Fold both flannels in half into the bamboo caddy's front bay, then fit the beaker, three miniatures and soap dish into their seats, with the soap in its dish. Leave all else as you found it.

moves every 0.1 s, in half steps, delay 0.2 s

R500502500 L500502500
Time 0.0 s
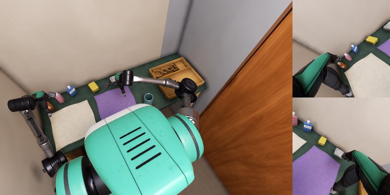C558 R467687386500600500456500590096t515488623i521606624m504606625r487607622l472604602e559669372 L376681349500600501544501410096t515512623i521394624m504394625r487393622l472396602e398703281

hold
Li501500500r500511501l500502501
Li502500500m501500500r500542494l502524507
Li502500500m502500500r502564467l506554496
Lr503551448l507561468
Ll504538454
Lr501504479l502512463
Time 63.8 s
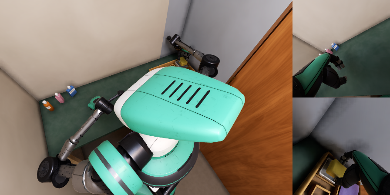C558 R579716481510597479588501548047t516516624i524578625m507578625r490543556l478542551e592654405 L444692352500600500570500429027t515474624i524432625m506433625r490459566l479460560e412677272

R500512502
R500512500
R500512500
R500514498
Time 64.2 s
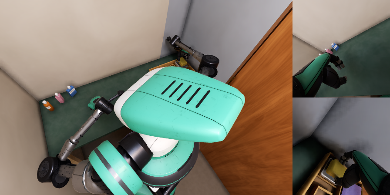C558 R579719482510597479587501549047t516516624i524578625m507578625r490543556l478542551e591655405 L444692352500600500570500429027t515474624i524432625m506433625r490459566l479460560e412677272

R500514498
R500512500502498502500
R500512500
R500512500500500500500
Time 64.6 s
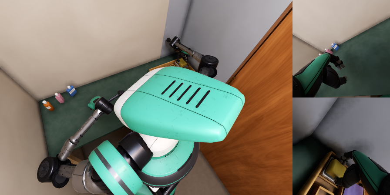C558 R579721482510597480587501549047t516516624i524578625m507578625r490543556l478542551e591656405 L444692352500600500570500429027t515474624i524432625m506433625r490459566l479460560e412677272

R500512500
R500512500
R500514500
R500512500
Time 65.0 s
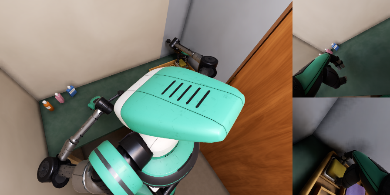C558 R579724482510597480587501549047t516516624i524578625m507578625r490543556l478542551e591657405 L444692352500600500570500429027t515474624i524432625m506433625r490459566l479460560e412677272

R500500498
hold
hold
hold
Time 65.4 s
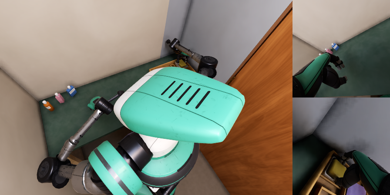C558 R579724482510597480587501549047t516516624i524578625m507578625r490543556l478542551e591657405 L444692352500600500570500429027t515474624i524432625m506433625r490459566l479460560e412677272

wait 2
R498504500t500513498i499495499m499493498
Rt500504500i500498500m500498500
Rt500499500i500501500m500501500
R500504500t500499500i500501500m500501500
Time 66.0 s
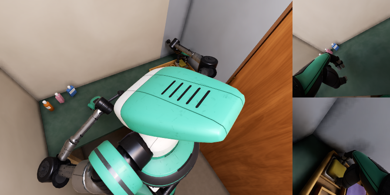C558 R579724482510597480587501549048t516515624i524578625m506578625r490543556l478542551e591657405 L444692352500600500570501429027t515474624i524432625m506433625r490459566l479460560e412677272

Rt500499500i500502500m500502500
Rt500498500i500503500m500503500
Rt500495500i501507500m500505500r500499502l500500501
Ri500507501r500498504
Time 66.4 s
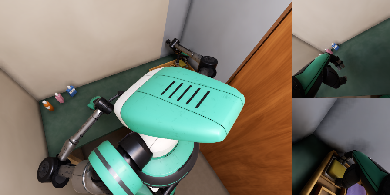C558 R579724482510597480587501549052t516513625i524579625m506580626r490543556l478542551e591657405 L444692351500600501570501429027t515474624i524432625m506433625r490459566l479460560e412677272

Rt499497500i500507501r500497505l501498505
R500502500t499500500i500502500r500499506l500499503
R500488500i500499500l501498505 L500488500e492484508
R498470498r500501503l501499504 L496472502t500502500i500498500m500497500e484466514
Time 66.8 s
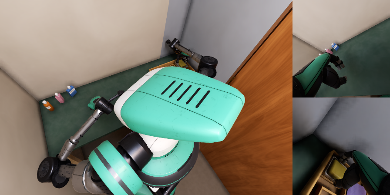C558 R579724482510597480587501549061t515509625i524586626m506584626r490540561l478540555e591657405 L444692352500600500570500429027t515474624i524432625m506433625r490459566l479460560e412677272

R486450486500496500500i500499500r500500502 L474462518502498504500t500507500i500493500m500493500e474442514
R472438472500488502500r500500502l500500502 L448464540506494508500e476444514
R462450462500466504500 L426484556510490510500e488466508
R456470458498442506500r500499501 L414514566510488512500e496490504
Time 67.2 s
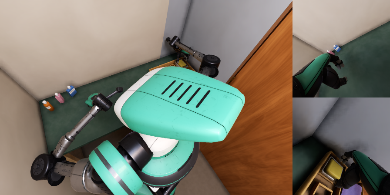C558 R576715479510598481585501553060t515509625i524584626m506584626r490541565l479539559e595652403 L439684356497600502572504430038t515479624i524427625m506427625r490459566l479460560e408668274

R448482446496428508500r500499501 L406532572512488514500
R438484434496424510500 L406536572512488516500
R430484428496424510500 L406536572512488516500
R428486426496424510500 L406536572512490516500
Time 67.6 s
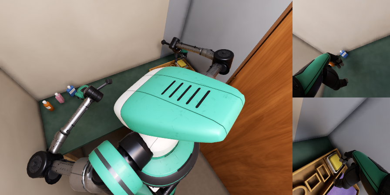C558 R566709468514598485552505585060t515509625i524585626m506584626r490540566l478539559e604635396 L420688370487599508577515437041t515481624i524425625m506426625r490459566l479460560e408667276

R430486424496426510500 L406538572514490516500
R430484426496426512500 L406538572514488516500
R430484428496424512500 L406536574512488516500
R430486428496424510500 L408536574512488516500
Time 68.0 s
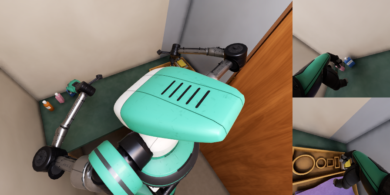C558 R551706452514599491500509600060t515509625i524585626m506584626r490540566l478539559e609621388 L399695386476596515579528446041t515481624i524425625m506426625r490459566l479460560e410670282

R430486426498424510500 L412538570512490516500
R430486426498424510500 L420542562512490516500e524502552
R432484428496424510500e506482478 L446542542510492512500e520502538
R430484428496424510500e504492488 L474542520
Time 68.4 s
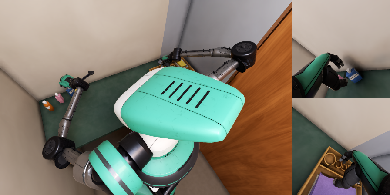C558 R537702437511599497448509585060t515509625i524585626m506584626r490540566l478539559e611614381 L380702400465592519580539454041t515481624i524425625m506426625r490459566l479460560e415671294

R430484428496424512500e502500496 L494532506
R430484428498426512500e502512504
R432484430498428510500e504530514
R434486434496430510500
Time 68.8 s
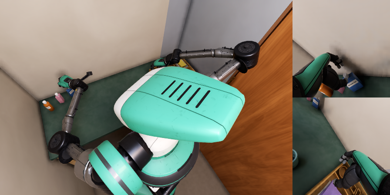C558 R523698422506600499411505546060t515509625i524585626m506584626r490540566l478539559e611614380 L376708403463591520580542457041t515481624i524425625m506426625r490459566l479460560e417672296

R448490448496444508500
R464494466498462506500
R482498482500480504500
hold
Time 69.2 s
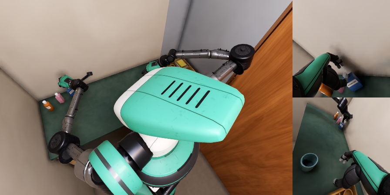C558 R512696411501600499400501508060t515509625i524585626m506584626r490540566l478539559e611622385 L376708403463591520580542457041t515481624i524425625m506426625r490459566l479460560e417672296

hold
hold
L498514500
L498526498500500502500
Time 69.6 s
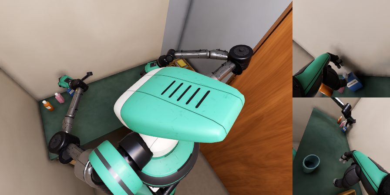C558 R511695410500600500400500504060t515509625i524585626m506584626r490540566l478539559e611622386 L376708403463591520580543457041t515481624i524425625m506426625r490459566l479460560e417672296

L498538498
L498544498t500497500i500502500m500503500
L500542498t500495500i500504500m500505500
L500532500
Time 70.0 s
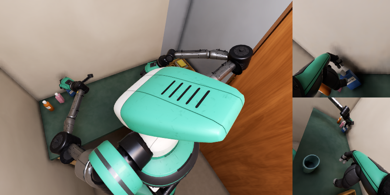C558 R511695410500600500400500504060t515509625i524585626m506584626r490540566l478539559e611623386 L376714403462590520579543457040t515480624i524426625m506426625r490459566l479460560e418675296

L500518500t500496500i500504500m500505500
Lt500497500i500504500m500505500
Lt500497500i500504500m500505500
Lt500497500i500504500m500505500
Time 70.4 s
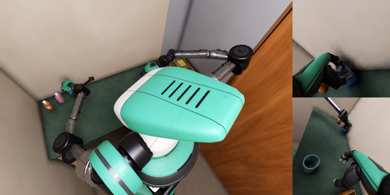C558 R511695410500600500400500504060t515509625i524585626m506584626r490540566l478539559e611623386 L376719403462590520579543457029t515475624i524431625m506433625r490459566l479460560e420676297

Lt500497500i500504500m500505500
Lt500496500i500504500m500505500
Lt500501500i500504500m500501500
Li500504500
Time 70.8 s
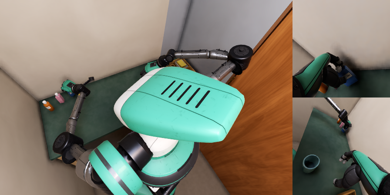C558 R511695410500600500400500504060t515509625i524585626m506584626r490540566l478539559e611623386 L376718403462590520579543457021t515473624i524436625m506437626r490459566l479460560e419676297

Li500504500m500499499
Li500502500
Lt500491498i500502499m500504498r500500499l500500499
Lt501483496i499506498m499509498r500500497l500500497
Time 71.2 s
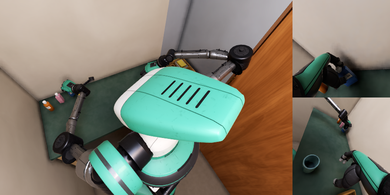C558 R511695410500600500400500504060t515509625i524585626m506584626r490540566l478539559e611623386 L376718403462590520579543457021t515474624i524439626m506437625r490459566l479460560e419676297

Lt502477493i498509496m499511496
Lt502480494r500500497
Lt502480494i498510497m500510496r500500497l501499498
L500498500i499510497l501499498
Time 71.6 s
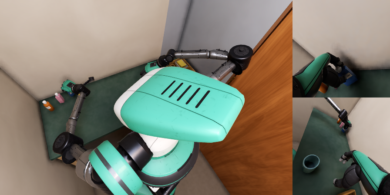C558 R511695410500600500400500504060t515509625i524585626m506584626r490540566l478539559e611623386 L376719403462590520579543457017t515471624i523439625m506440624r490459563l479460557e419676297

L500484500t501479493r500500497l501499498
L500462500i499509497l500500498
L502428500r500499497l500500498e480470492
L512404492e474462488
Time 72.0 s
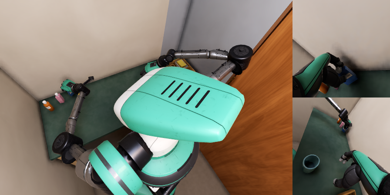C558 R511695410500600500400500504060t515509625i524585626m506584626r490540566l478539559e611623386 L376715403462590520579543457016t515471624i523440625m507440625r490459560l479459554e419675296

L542414470r500499498l500499498e474476470
R500502498 L574444448500500500500e478496454
L592476434r500499498e484510450
L592494432e490514454
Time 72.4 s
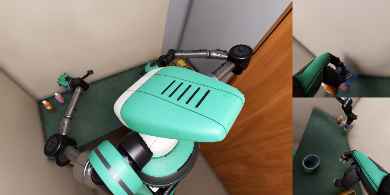C558 R511695410500600499400500504060t515509625i524585626m506584626r490540566l478539559e611622386 L384698397462590521579544457016t515471624i523440625m507440625r490458557l478459552e414671290

L572504446e496512468
L546504466e498506482
L522504484
L508504494
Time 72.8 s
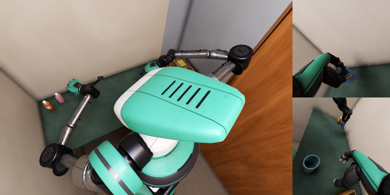C558 R511695410500600500400500504060t515509625i524585626m506584626r490540566l478539559e611622386 L399697386461590521579544457016t515471624i523440625m507440625r490458556l478458551e412674283

hold
hold
hold
B500499494
B500498484
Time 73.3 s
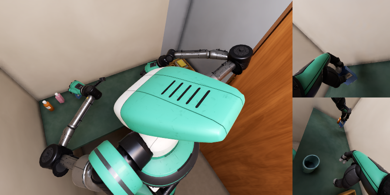C558 R511695410500600500400500504060t515509625i524585626m506584626r490540566l478539559e611622386 L400697385462590521579543457016t515471624i523440625m507440625r490458556l478458551e412674283

B500497473
B501496462
B501494451
B501493442
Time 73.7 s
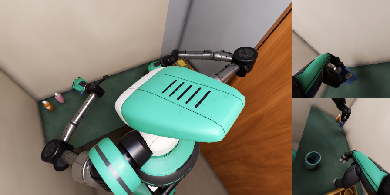C558 R520695411500600500401500512060t515509625i524585626m506584626r490540566l478539559e618622380 L408697395463590523576543451016t515471624i523440625m507440625r490458556l478458551e412674292

B500492435
B501491428
B501491423
B501491420
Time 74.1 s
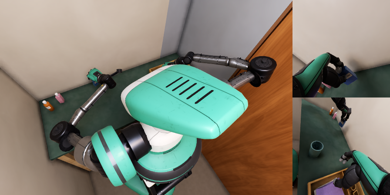C558 R543695412500600500405500530060t515509625i524585626m506584626r490540566l478539559e633622363 L430697417468590530565543438016t515471624i523440625m507440625r490458556l478458551e415674314

B500490419
B500490419
B500490421
B501491426
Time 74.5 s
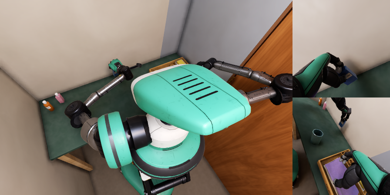C558 R572695407500600499414500551060t515509625i524585626m506584626r490540566l478539559e648622338 L463697438476590536549543424016t515471624i523440625m507440625r490458556l478458551e425674341

B501492432
B501493438
B501494447
B500495457
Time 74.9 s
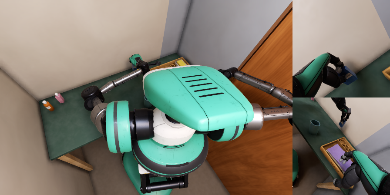C558 R596695397500600500426500568060t515509625i524585626m506584626r490540566l478539559e656622314 L495697449484590540533543416016t515471624i523440625m507440625r490458556l478458551e438674363

B500496467
B500497478
hold
hold
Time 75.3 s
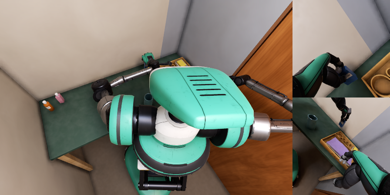C558 R607695390500600500434500575060t515509625i524585626m506584626r490540566l478539559e658622301 L512697452488590542524544413016t515471624i523440625m507440625r490458556l478458551e446674372

hold
hold
hold
hold
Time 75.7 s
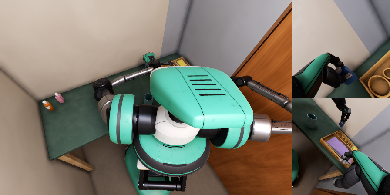C558 R607695390500600500434500575060t515509625i524585626m506584626r490540566l478539559e658622301 L512697452488590542524543413016t515471624i523440625m507440625r490458556l478458551e446674372

L514502504498510500500
L530506510498524502500
L554508520496542502500
L576512528492558502500
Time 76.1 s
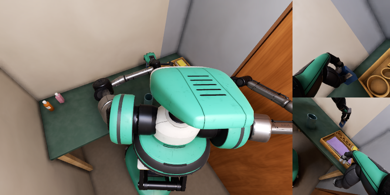C558 R607695389500600500434500575060t515509625i524585626m506584626r490540566l478539559e658622301 L515697453491590542516543411016t515471624i523440625m507440625r490458556l478458551e447673372

L592512534490570502500
L598512536490574502500e524468526
L598512536490576502500e536460534
L596510536492574502500i499508497r499499499l500500499e550456536
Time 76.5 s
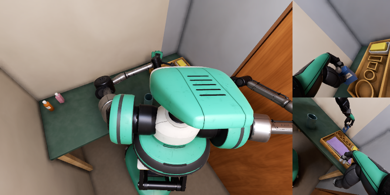C558 R607695389500600500434500575060t515509625i524585626m506584626r490540566l478539559e658622301 L533700460507593536473536411016t515471624i523440625m507440625r490458556l478458551e450670376

L586510532494566500500
L574506530494556500500
L566506528494550500500
L556504524496544500500
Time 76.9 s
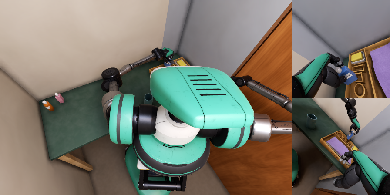C558 R607695390500600500434500575060t515509625i524585626m506584626r490540566l478539559e658622301 L552702466519595523434530431016t515471624i524440625m507440625r490457555l478458551e463662383

L546508518498538500500
L540512516496534500500
L532520510496524500500
L522530504500512500500e566484496
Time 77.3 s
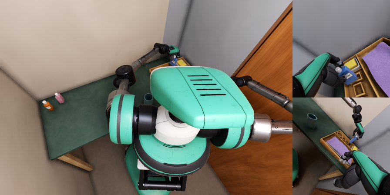C558 R607695390500600500434500575060t515509625i524585626m506584626r490540566l478539559e658622301 L562704471523596514417527452016t515471624i524440625m507440625r490457555l478458551e483660385

L510528502e530490500
L502512504502500500500e512496500
Le502498500
hold
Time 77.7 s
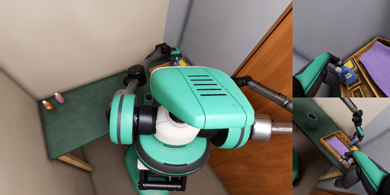C558 R607695390500600500434500575060t515509625i524585626m506584626r490540566l478539559e658622301 L565708471524596513414527456016t515471624i524440625m507440625r490457555l478458551e493658384

hold
L498504500t500479493i499507498m499510495
L496508500502500500500
L496512500
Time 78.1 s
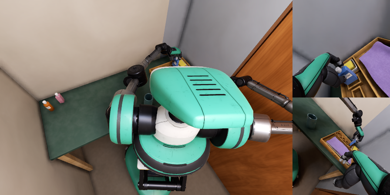C558 R607695390500600500434500575060t515509625i524585626m506584626r490540566l478539559e658622301 L565708471524596513414527456016t515471624i524440625m506440625r490457555l478458551e492659384

L496514500
L498514500500498500500
L500512500
L500512500
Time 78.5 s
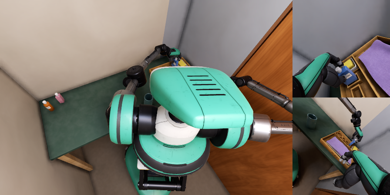C558 R607695390500600500434500575060t515509625i524585626m506584626r490540566l478539559e658622301 L564711471524596514415528456016t515471624i524440625m506440624r490457555l478458551e492660384

L500514500
L500514500
L500514500
L500512500
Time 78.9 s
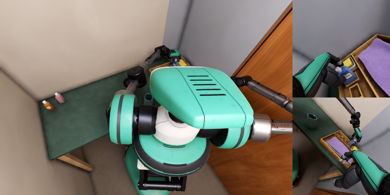C558 R607695390500600500434500575060t515509625i524585626m506584626r490540566l478539559e658622301 L564713471524596514415528456016t515471624i524440625m506440624r490457555l478458551e493661383

L500512502
L500512502
L500514500
L500514500
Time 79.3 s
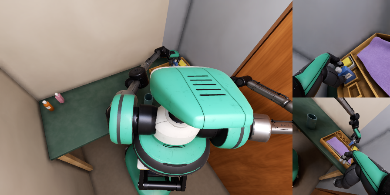C558 R607695390500600500434500575060t515509625i524585626m506584626r490540566l478539559e658622301 L564715472524596514415528456016t515471624i524440625m506440624r490457555l478458551e496661383

L500512500
L500510500
hold
L500502502
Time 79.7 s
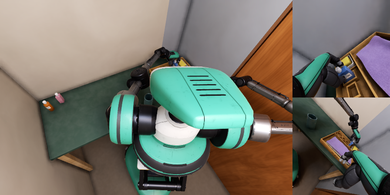C558 R607695389500600500434500575060t515509625i524585626m506584626r490540566l478539559e658622301 L564717471524596514415528456016t515471624i524440625m506440624r490457555l478458551e498661382

hold
hold
Lt502479493
L500502500
